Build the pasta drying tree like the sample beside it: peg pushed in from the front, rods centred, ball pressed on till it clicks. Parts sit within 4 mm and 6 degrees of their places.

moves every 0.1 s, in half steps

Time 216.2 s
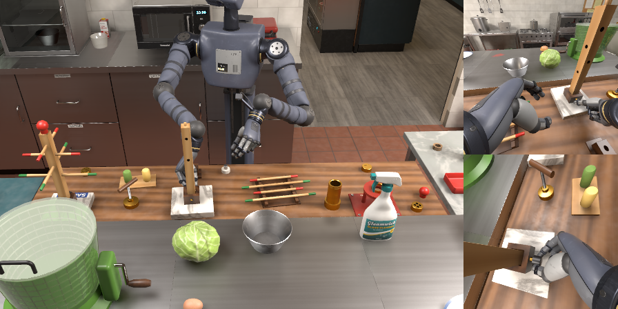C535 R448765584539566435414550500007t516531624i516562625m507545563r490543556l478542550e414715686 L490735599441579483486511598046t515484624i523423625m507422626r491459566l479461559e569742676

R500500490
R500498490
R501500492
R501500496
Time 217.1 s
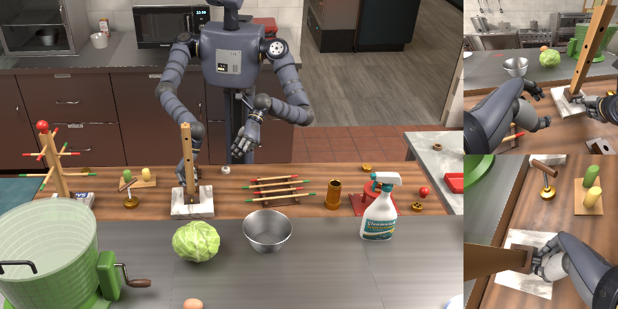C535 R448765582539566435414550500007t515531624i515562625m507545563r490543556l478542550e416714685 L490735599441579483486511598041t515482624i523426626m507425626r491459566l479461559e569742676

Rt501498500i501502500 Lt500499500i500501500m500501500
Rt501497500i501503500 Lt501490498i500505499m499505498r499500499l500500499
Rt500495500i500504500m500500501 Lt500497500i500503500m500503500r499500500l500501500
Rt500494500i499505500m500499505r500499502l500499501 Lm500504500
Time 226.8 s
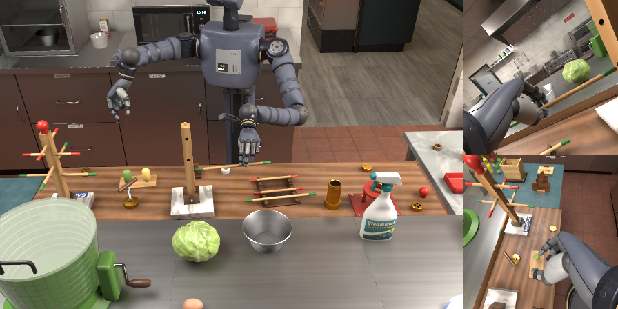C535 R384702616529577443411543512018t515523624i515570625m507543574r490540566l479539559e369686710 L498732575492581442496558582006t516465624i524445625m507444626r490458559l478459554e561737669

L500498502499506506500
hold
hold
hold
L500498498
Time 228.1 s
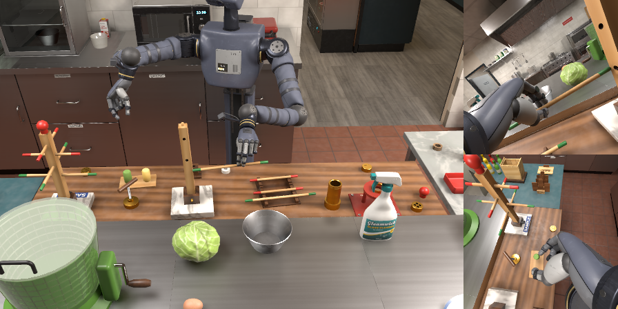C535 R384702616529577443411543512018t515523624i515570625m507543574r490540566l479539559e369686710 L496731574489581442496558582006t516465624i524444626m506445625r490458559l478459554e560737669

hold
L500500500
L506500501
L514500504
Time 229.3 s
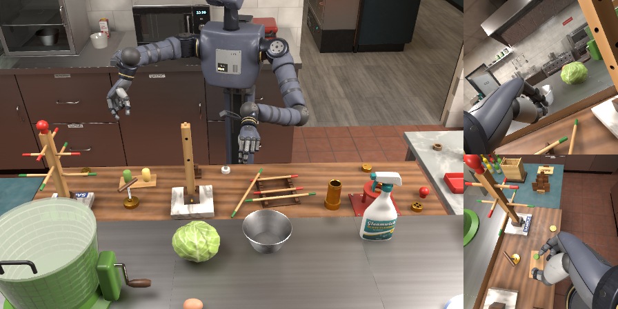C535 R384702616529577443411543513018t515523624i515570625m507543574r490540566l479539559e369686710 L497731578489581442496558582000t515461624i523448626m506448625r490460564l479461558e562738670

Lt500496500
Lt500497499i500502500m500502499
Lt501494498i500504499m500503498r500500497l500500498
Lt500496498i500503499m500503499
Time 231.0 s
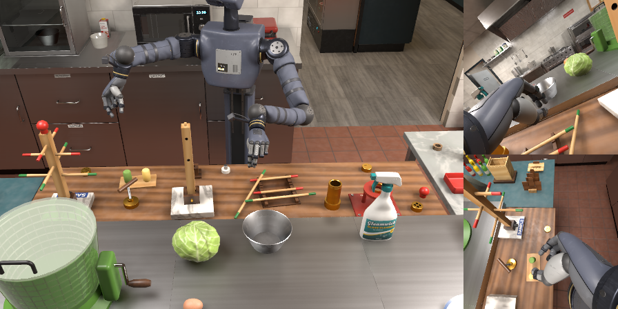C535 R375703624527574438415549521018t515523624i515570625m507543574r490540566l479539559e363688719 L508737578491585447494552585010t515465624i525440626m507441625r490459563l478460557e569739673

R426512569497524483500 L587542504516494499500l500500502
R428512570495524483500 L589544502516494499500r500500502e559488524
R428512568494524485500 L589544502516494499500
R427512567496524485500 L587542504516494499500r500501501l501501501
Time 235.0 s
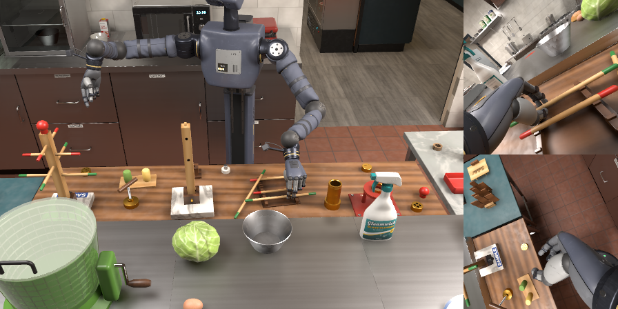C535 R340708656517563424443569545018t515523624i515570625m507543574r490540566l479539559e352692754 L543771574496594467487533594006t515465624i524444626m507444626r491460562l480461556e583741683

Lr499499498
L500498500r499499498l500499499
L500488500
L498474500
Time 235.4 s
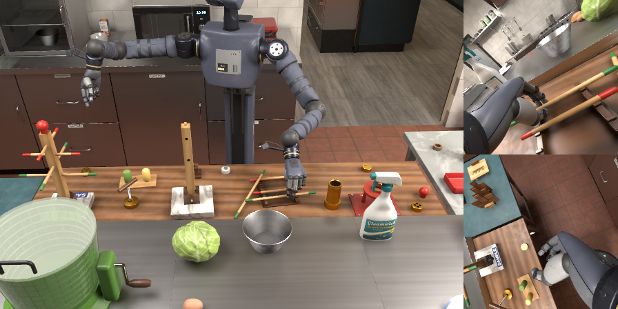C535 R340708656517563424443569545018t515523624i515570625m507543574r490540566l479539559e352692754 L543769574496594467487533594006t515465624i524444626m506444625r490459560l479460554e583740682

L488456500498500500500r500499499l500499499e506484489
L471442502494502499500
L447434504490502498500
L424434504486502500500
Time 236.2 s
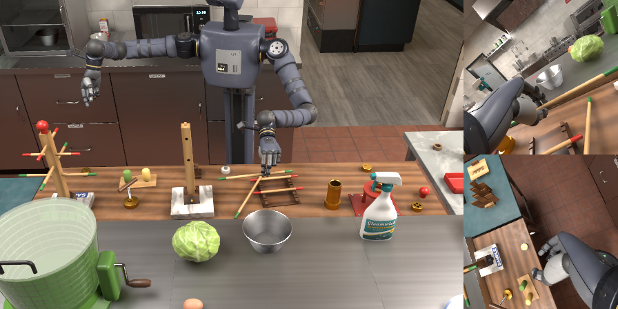C535 R340708656517563424443569545018t515523624i515570625m507543574r490540566l479539559e352692754 L516742575496587450492549587006t515465624i524444626m506444625r490459559l479459554e572739675

L422442504484502499500e453494474
L429452503486502498500
L441466501490502498500
L458482499
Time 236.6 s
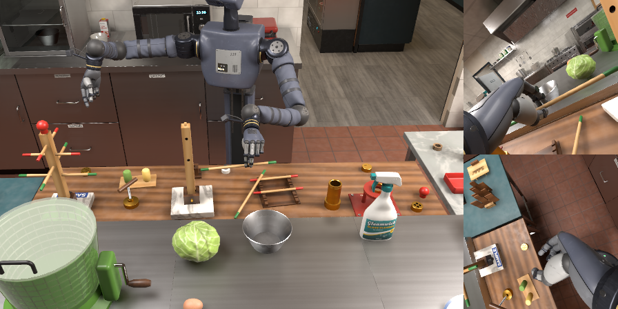C535 R340708656517563424444569545018t515523624i515570625m507543574r490540566l479539559e352692754 L501733575496582443493557582006t515465624i524444626m506444625r490459559l479459554e562738670

L474494500
L486500500
L494500499
hold
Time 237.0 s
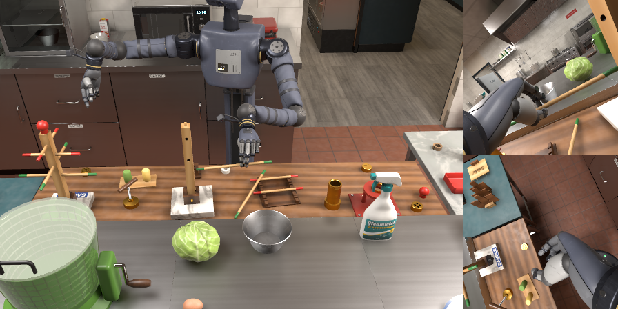C535 R340708656517563424443569545018t515523624i515570625m507543574r490540566l479539559e352692754 L498732575496582443493557582006t515465624i524444626m506444625r490459559l479459554e558738669

hold
L500500500499502504500
L498500500499502506500
L498500500499502506500
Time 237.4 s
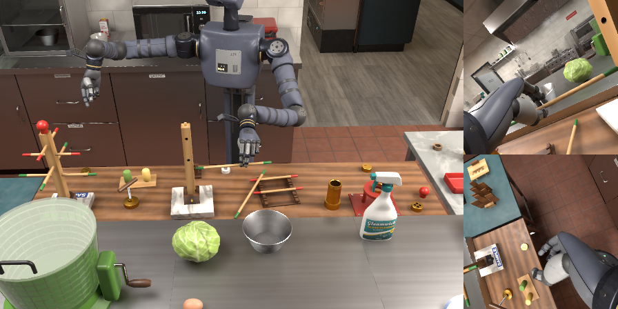C535 R340708656517563424443569545018t515523624i515570625m507543574r490540566l479539559e352692754 L498732575493582443493557582006t515465624i524444626m506444625r490459559l479459554e559738669

L496500499499502504500
hold
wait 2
L498498502
L494498501
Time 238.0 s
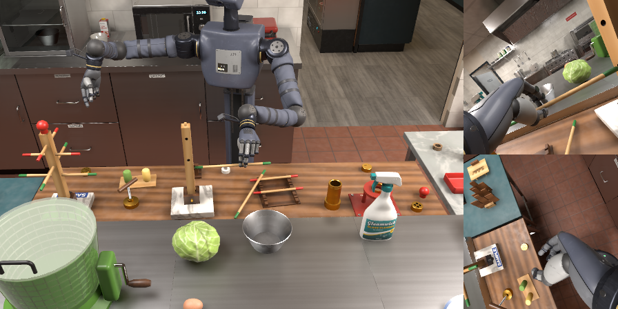C535 R340708656517563424443569545018t515523624i515570625m507543574r490540566l479539559e352692754 L497732575492581443493557582006t515465624i524444626m506444625r490459559l479459554e559739669

L490498500
L488500498
L492500499
hold
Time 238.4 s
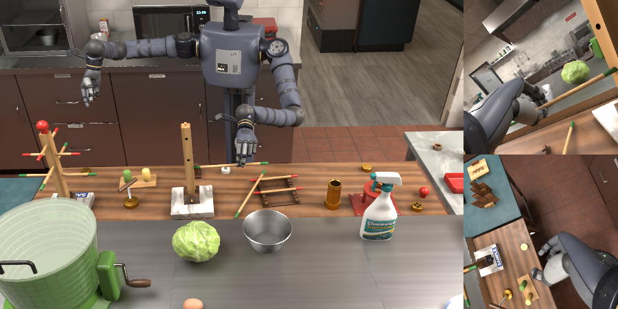C535 R340708656517563424444569545018t515523624i515570625m507543574r490540566l479539559e352692754 L495732575492582443493557582006t515465624i524444626m506444625r490459559l479459554e557739669

hold
hold
hold
L492500501
L482500499
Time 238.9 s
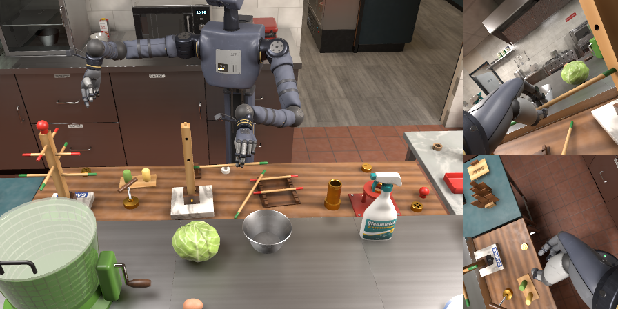C535 R340708656517563424443569545018t515523624i515570625m507543574r490540566l479539559e352692754 L494732575492582443493557582006t515465624i524444626m506444625r490459559l479459554e556739668

L472500498
L460500498
L446500497
L434498496e445488487
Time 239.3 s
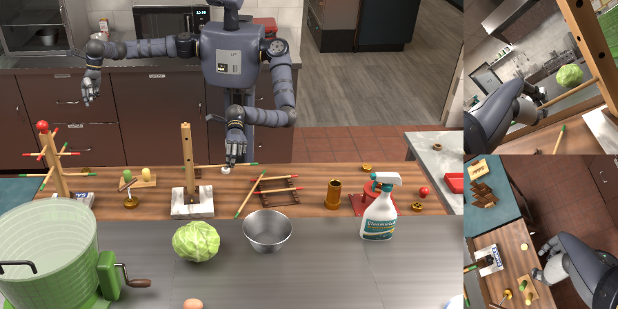C535 R340708656517563424443569545018t515523624i515570625m507543574r490540566l479539559e352692754 L484732574492582443493557582006t515465624i524444626m506444625r490459559l479459554e548738667

L426498494e441482487
L424500494e437482490
L424500496e432482493
L426498496e434480496
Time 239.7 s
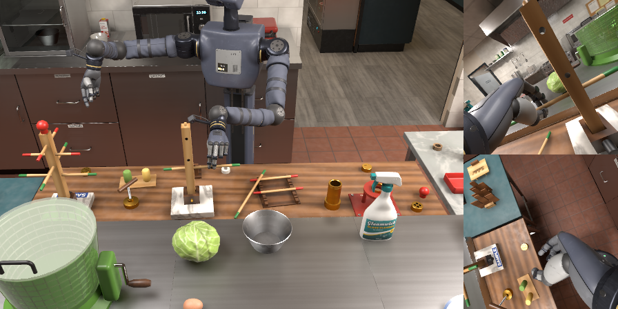C535 R340708656517563424443569545018t515523624i515570625m507543574r490540566l479539559e352692754 L467732573492582443493557582006t515465624i524444626m506444625r490459559l479459554e534734665

L440500496e446482497
L458500497e462484498
L474500498
L484498499500500502500t500494498i500503499
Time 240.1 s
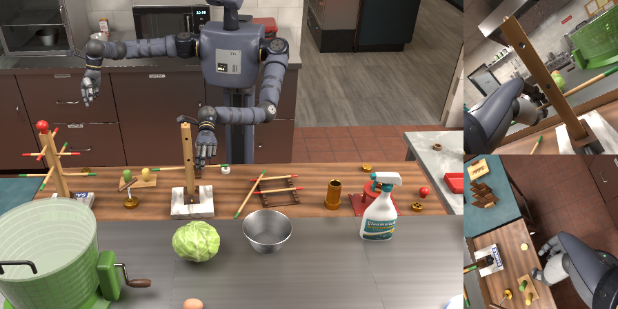C535 R340708656517563424444569545018t515523624i515570625m507543574r490540566l479539559e352692754 L458732572492582443492557582006t515465624i524444626m506444625r490459559l479459554e525730664

hold
hold
hold
Lt500497499i499501499m500502499
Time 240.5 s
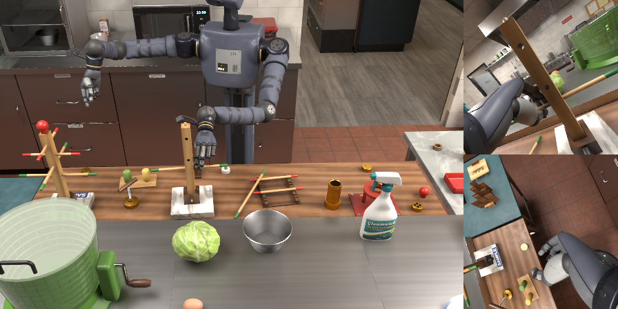C535 R340708656517563424444569545018t515523624i515570625m507543574r490540566l479539559e352692754 L458732572491581443492557582006t515465624i524444626m506444625r490459559l479459554e524730664

Lt500500501i499500500m500501500
Lt500501500i500498500m500498500
Lt500502500i501497500m500497500
Lt500503499i501496500m500495500
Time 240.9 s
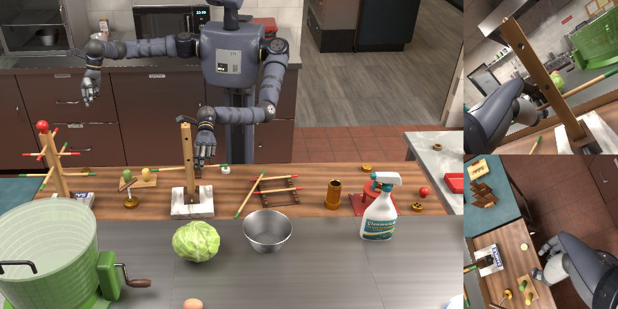C535 R340708656517563424444569545018t515523624i515570625m507543574r490540566l479539559e352692754 L458732572491581443492557582011t514467624i525442625m506441625r490459559l479459554e524730664

Lt500505500i500494500m500494500r500500502l500500501
Lt500502500l500500502
Li499497500l500500503
Lt501500500r500500502l500500502
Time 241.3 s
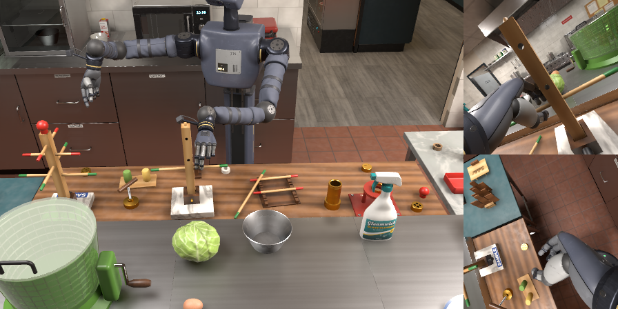C535 R340708656517563424444569545018t515523624i515570625m507543574r490540566l479539559e352692754 L458732572491581443492557582019t514470624i524436625m506436626r490459561l478459556e524730664

Lr500500502l500500502
L500498500r500500502
Lr500500502l500500501
L499496504r500500502l500500501
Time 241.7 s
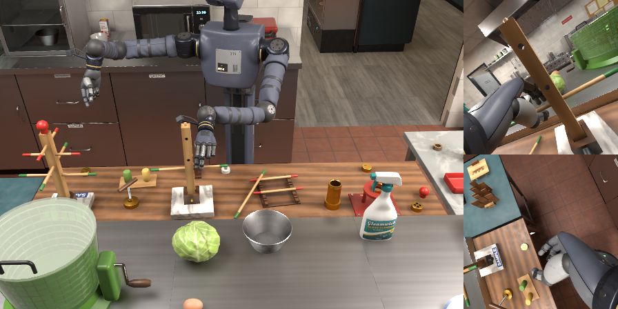C535 R340708656517563424444569545018t515523624i515570625m507543574r490540566l479539559e352692754 L458732572491581443492557582019t515470624i524436625m506436626r490459564l478459558e524730664

L501490508r500500502
L511482518l501501501
L528478531500498500500r500501501
L548488540498496500500r500501501
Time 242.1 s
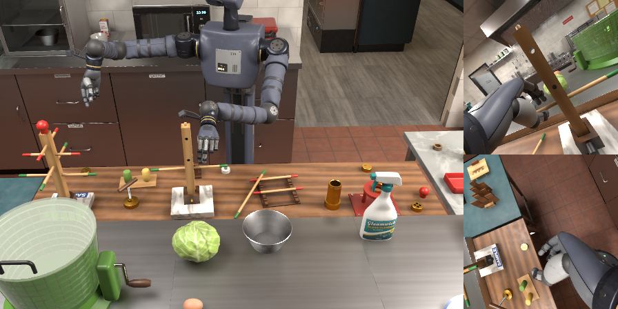C535 R340708656517563424444569545018t515523624i515570625m507543574r490540566l479539559e352692754 L462728577492581442492557582019t515470624i524436625m506436626r490459566l479460559e527732665

L572510544498496498500l500501501
L586528542498496498500e582546521
L593532539498494498500e587542526
L594534535e586536532
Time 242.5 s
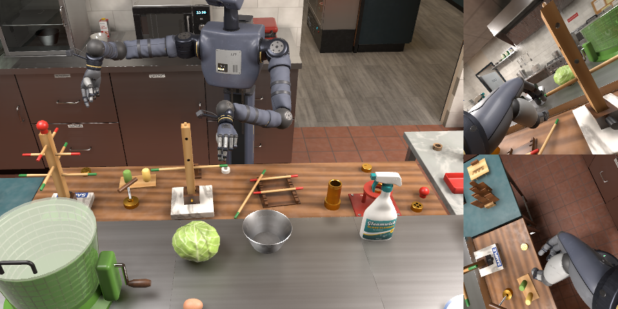C535 R340708656517563424443569545018t515523624i515570625m507543574r490540566l479539559e352692754 L481734586495580441490559580019t515470624i524436625m506436626r490460566l478461560e544741669

L594534531500496498500e587530536
L595534525e589522537
L598536520502498498500e589514538
L599536514e589508540
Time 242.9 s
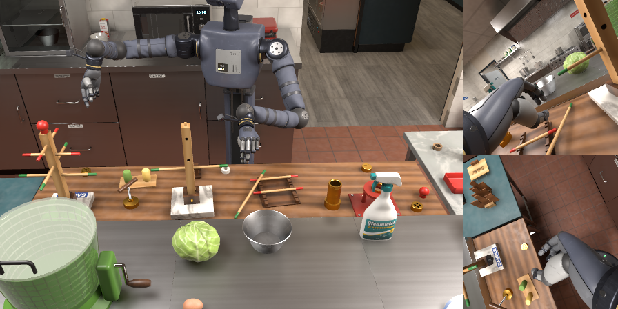C535 R340708656517563424444569545018t515523624i515570625m507543574r490540566l479539559e352692754 L502741591497581441489558580019t515470624i524436625m506436626r490460566l478461560e564747678

L597536511502498498500e586500542
L598536509504498499500
L596536505
L597536503504500499500
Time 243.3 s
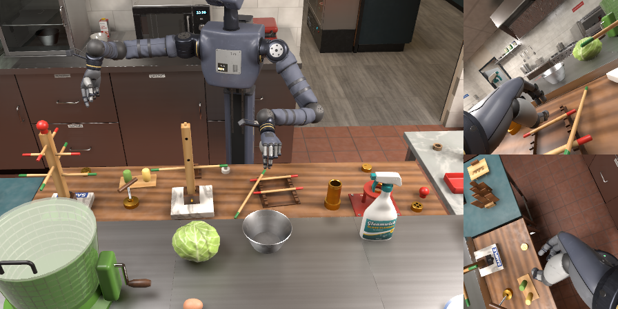C535 R340708656517563424444569545018t515523624i515570625m507543574r490540566l479539559e352692754 L524749593498582443489557582019t515470624i524436625m506436626r490460566l478461560e582746687

L597536503e578472545
L587536500502500498500
L570538495502500498500
L544534491502500500500
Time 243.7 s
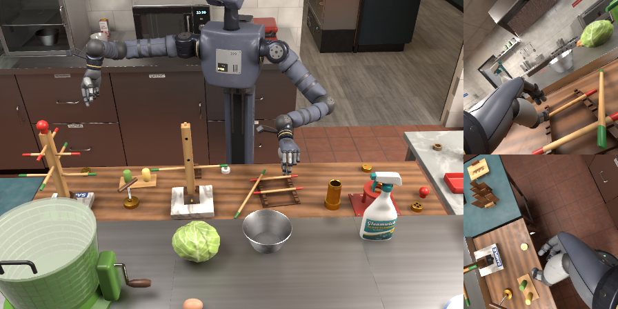C535 R341708656517563424443569545018t515523624i515570625m507543574r490540566l479539559e352692754 L541758592498583445490555583019t515470624i524436625m506436626r490460566l478461560e596740696

L518526489
L501516492
hold
hold
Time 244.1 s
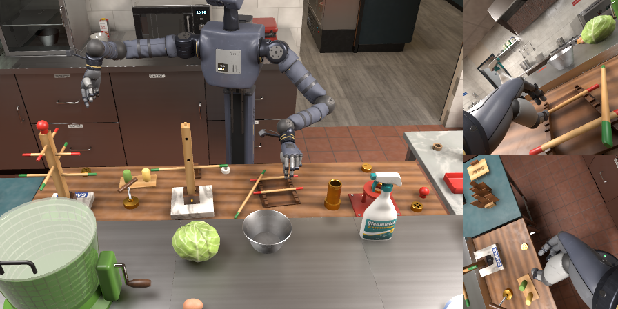C535 R340708656517563424444569545018t515523624i515570625m507543574r490540566l479539559e352692754 L542761591498583445489555583019t515470624i524436625m506436626r490460566l478461560e596741697

hold
hold
L500512490
L501526482
L499532480
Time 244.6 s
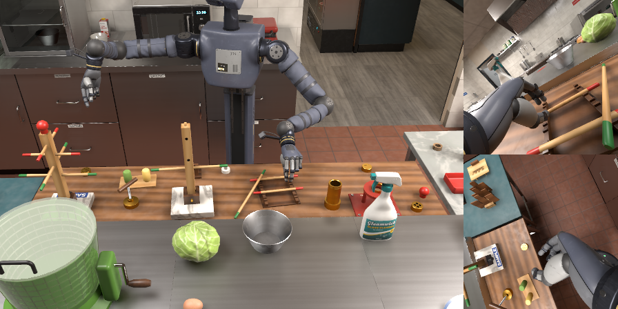C535 R340708656517563424444569545018t515523624i515570625m507543574r490540566l479539559e352692754 L542763589498583445489555583019t515470624i524436625m506436626r490460566l478461560e595742696

L499534480
L499530482502500500500
L500522486
L500514490
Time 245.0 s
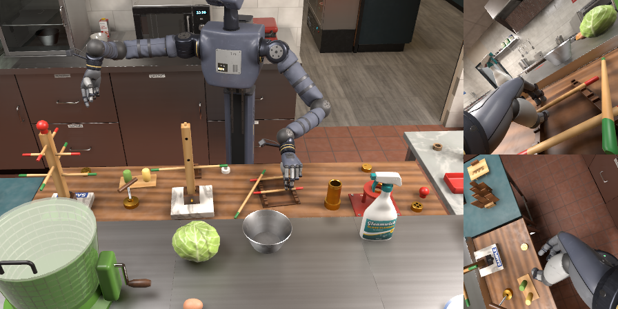C535 R340708656517563424443569545018t515523624i515570625m507543574r490540566l479539559e352692754 L542770585498584446489554584019t515470624i524436625m506436626r490460566l478461560e591745695

L501508494
L500504498
hold
hold
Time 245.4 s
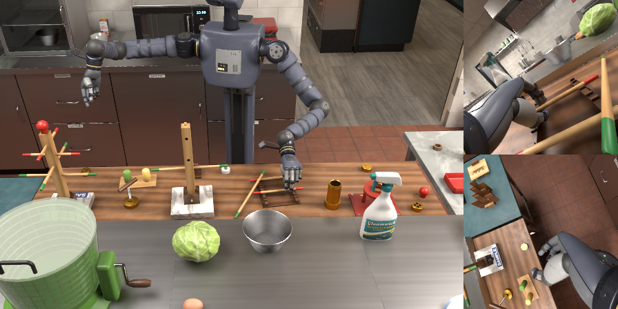C535 R340708656517563424443569545018t515523624i515570625m507543574r490540566l479539559e352692754 L542771584498584446489554584019t515470624i524436625m506436626r490460566l478461560e590745695

hold
Lt500496500i500505500m500506500
hold
Lt500496500i500505500m500506500
Lt500496501i500506500m500506500
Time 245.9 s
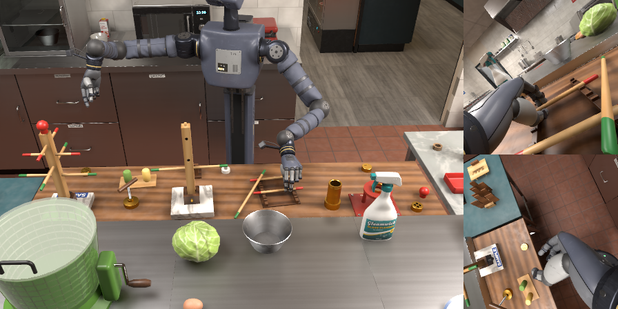C535 R340708656517563424443569545018t515523624i515570625m507543574r490540566l479539559e352692754 L542771584498584446489554584009t515466624i524441626m506442626r490460566l478461560e590745695

Lt500497500i500505500m500506500
Lt499500500i500506500m500501499
Lt500496498i499502499m500503498
Lt500492498i499503499m499504498r500500497l501499498
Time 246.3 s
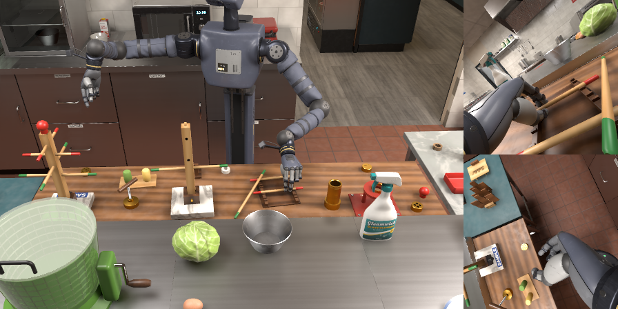C535 R340708656517563424444569545018t515523624i515570625m507543574r490540566l479539559e352692754 L542771584498584446489554583007t515466624i524444626m507444626r490460566l478461560e590745695

hold
Lr500500497l501500497
Lt501493498i499504498r500500497l500500498
Lr500500497l500500498
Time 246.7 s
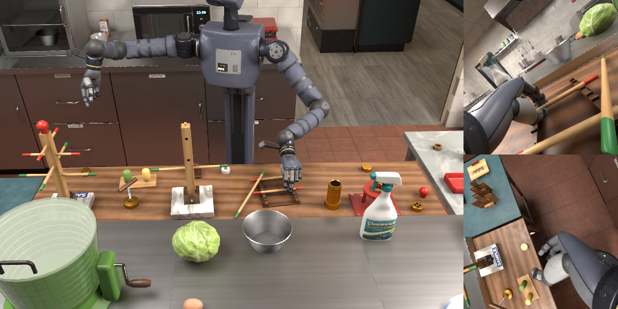C535 R340708656517563424444569545018t515523624i515570625m507543574r490540566l479539559e352692754 L542771584498584446489554584006t515465625i524444626m506444626r490460562l479461557e590745695

hold
L502496500m500504498r500499498l500499498
L500486500
L496468499e508486489
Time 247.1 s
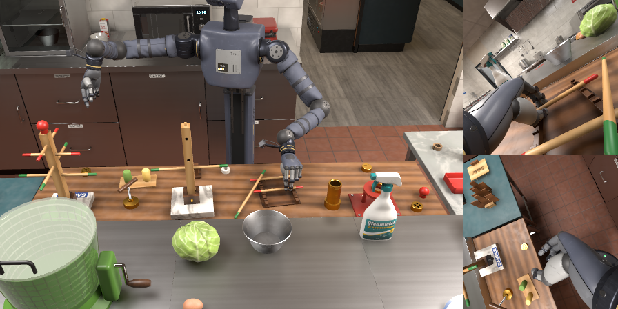C535 R340708656517563424443569545018t515523624i515570625m507543574r490540566l479539559e352692754 L542769584498584446489554584006t515465625i524444625m506445626r490459560l478459554e591745695

L488448500498502500500e511480483
L474434500498504502500e503480480
L451424500499510506500
L437422500497512508500
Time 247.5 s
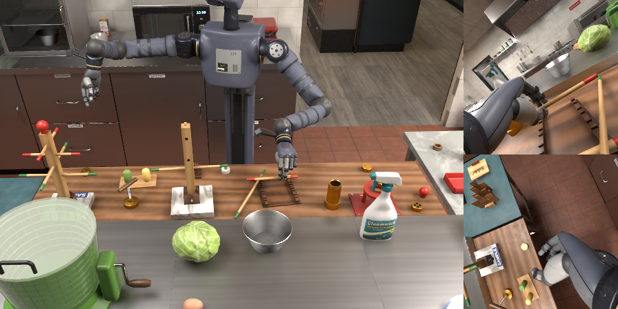C535 R340708656517563424443569545018t515523624i515570625m507543574r490540566l479539559e352692754 L534754584493583445492555583006t515465625i524444625m506445626r490459560l478459554e591740690

L431422499497512508500
L431422499497512506500
L432422495497510506500
L433422491497508504500e459482451
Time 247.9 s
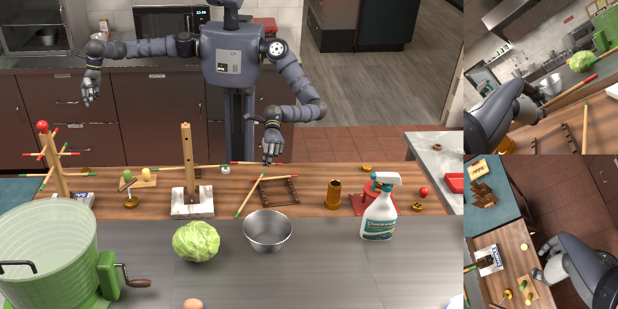C535 R340708656517563424443569545018t515523624i515570625m507543574r490540566l479539559e352692754 L518737584485581444496557582006t515465625i524444625m506445626r490459560l478459554e585739682

L431422487e450478443
L432424481498500498500e434476441
L431426475499496496500e423470439
L432428471499492492500
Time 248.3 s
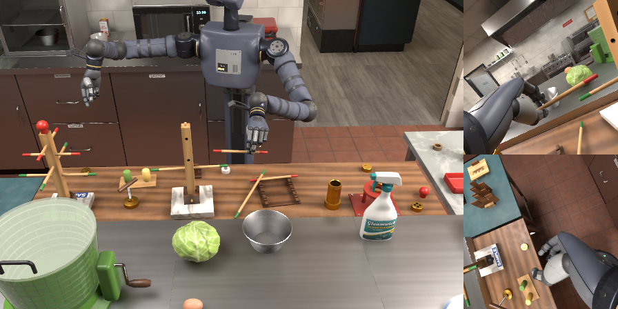C535 R340708656517563424443569545018t515523624i515570625m507543574r490540566l479539559e352692754 L503720579488581443497557582006t515465625i524444625m506445626r490459560l478459554e571733669

L434434469499492492500
L441448474499492494500
L452468482499494496500
L465484490
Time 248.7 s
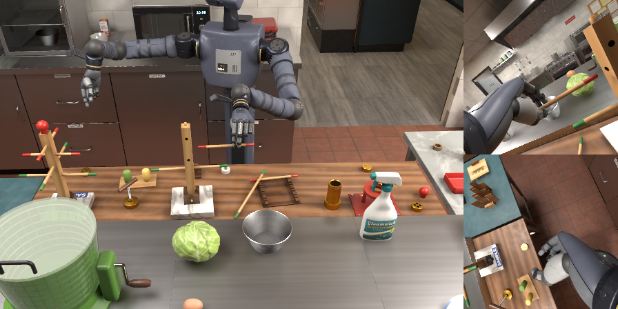C535 R340708656517563424444569545018t515523624i515570625m507543574r490540566l479539559e352692754 L491710574494581442495558582006t515465625i524444625m506445626r490459560l478459554e554725660

L478494497500500498500
L490498498
L498500500
hold
hold
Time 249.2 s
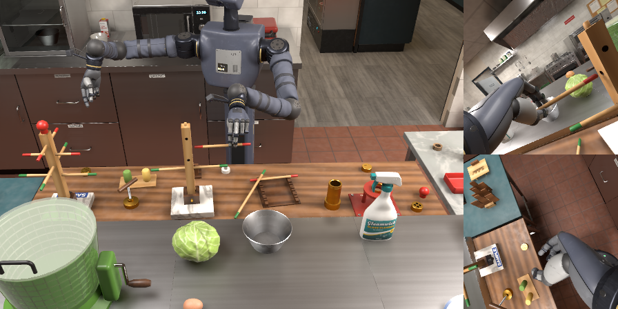C535 R340708656517563424443569545018t515523624i515570625m507543574r490540566l479539559e352692754 L489710574495582442496558582006t515465625i524444625m506445626r490459560l478459554e551724659

L495500503
L491500505
L491500503
L492500501
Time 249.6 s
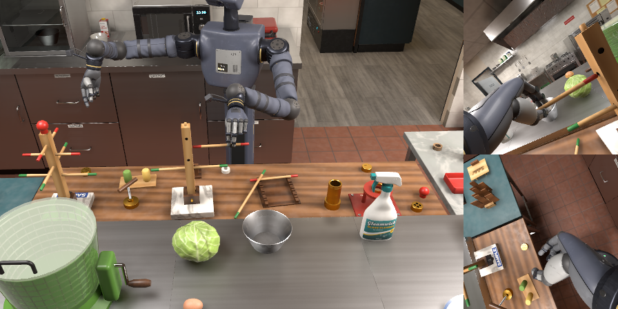C535 R340708656517563424444569545018t515523624i515570625m507543574r490540566l479539559e352692754 L487710574495582442496558582006t515465625i524444625m506445626r490459560l478459554e550724659

L490500498
L488500498
hold
hold
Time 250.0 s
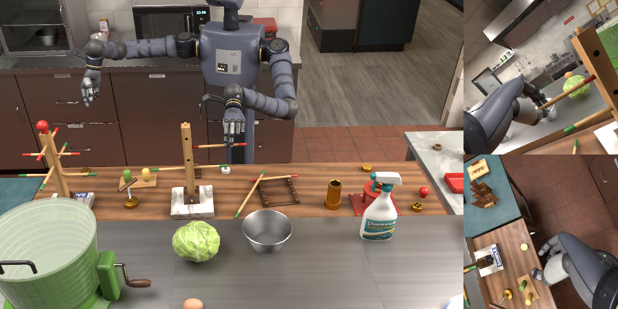C535 R340708656517563424444569545018t515523624i515570625m507543574r490540566l479539559e352692754 L485710574495582442496558582006t515465625i524444625m506445626r490459560l478459554e548724659

hold
L492498499
L484498497
L472498498
R500500500 L462500498
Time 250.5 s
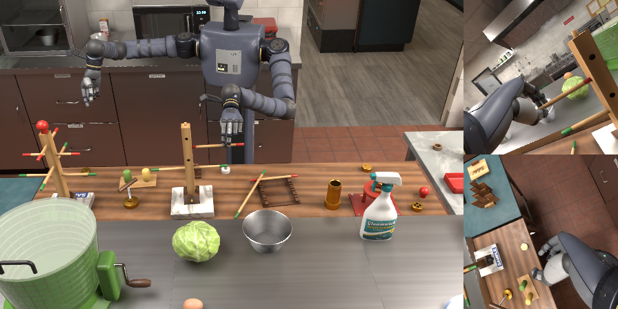C535 R340708656517563424443569545018t515523624i515570625m507543574r490540566l479539559e352692754 L482710574495582442496557582006t515465625i524444625m506445626r490459560l478459554e544723658

L450500498e460484494
L440500495
L432498493
L428500495
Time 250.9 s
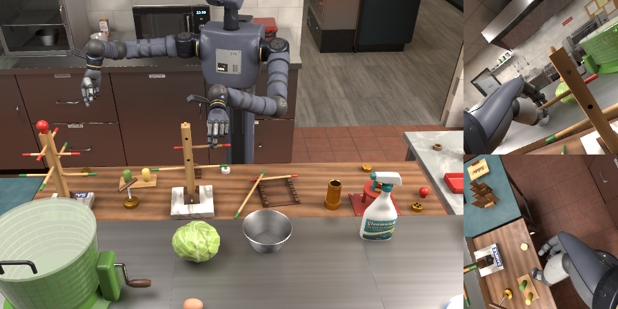C535 R341708656517563424443569545018t515523624i515570625m507543574r490540566l479539559e352692754 L469710573495582443496557582006t515465625i524444625m506445626r490459560l478459554e534720658

L442498497
L458500499
L476500498
L486500500
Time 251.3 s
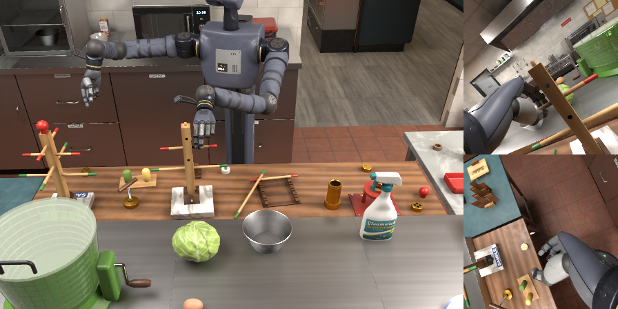C535 R340708656517563424444569545018t515523624i515570625m507543574r490540566l479539559e352692754 L458710572495582442496557582006t515465625i524444625m506445626r490459560l478459554e524716658

hold
hold
hold
Lt500496499i500502500m500501500
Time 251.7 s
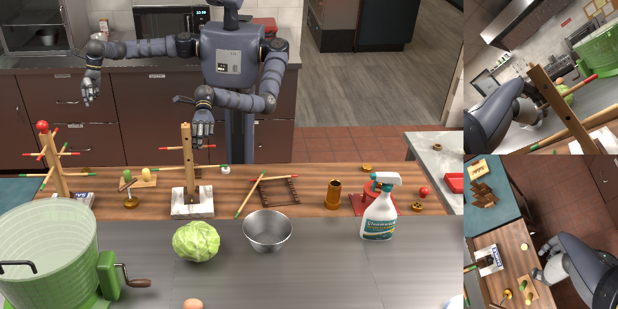C535 R340708656517563424444569545018t515523624i515570625m507543574r490540566l479539559e352692754 L458710572495582442496558582006t515465625i524444625m506445626r490459560l478459554e524716658

Lt501500500i500501500m500501500
L500498500t500502500i500499500m500499500
Lt500503500i500497500m500497500
Lt500503500i500496500m500496500
